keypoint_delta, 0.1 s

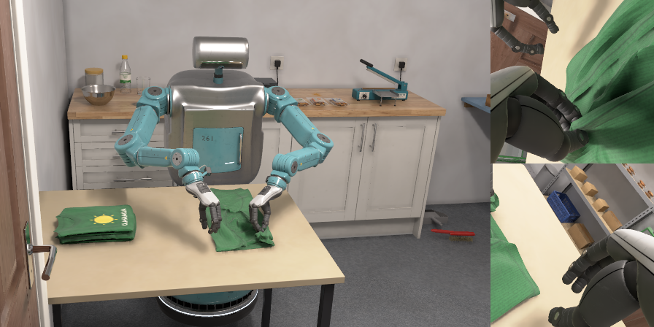R -71 783 1536, 5 99 -15, 60 -15 -79, 31, tips 15 24 124, 21 70 125, 4 69 126. L 93 823 1618, 11 95 -30, 78 11 62, 0, tips 16 -41 123, 21 -56 125, 4 -55 124. Base. Camera 856, 2 35 94, 100 -5 0

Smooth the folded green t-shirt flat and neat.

R500500500497501504503499497t500500500i500500500m500500500 L502486499502500502502500502t501491497i499508497m500501499 B500500500
